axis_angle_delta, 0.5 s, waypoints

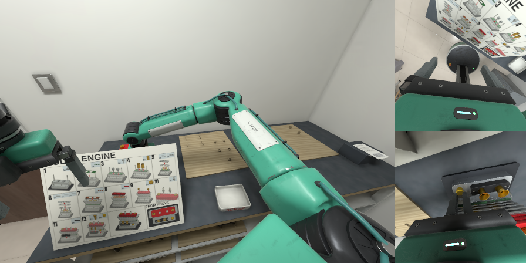R 663 -85 66, 18 -9 -98, 43 90 0, 13. L 411 124 317, 0 0 -100, 0 -100 0, 110. Base. Head -32 33. Camera 130 -47 558, 71 -45 -55, -53 -85 0

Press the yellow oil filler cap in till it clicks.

right position: -0.1 0.0 0.2; rotation: 0.20 -0.98 -0.06 0.3; gripper: 2.6
left position: 0.0 0.0 0.1; rotation: 0.46 -0.87 0.18 0.1
base: 0.0 0.0 0.0
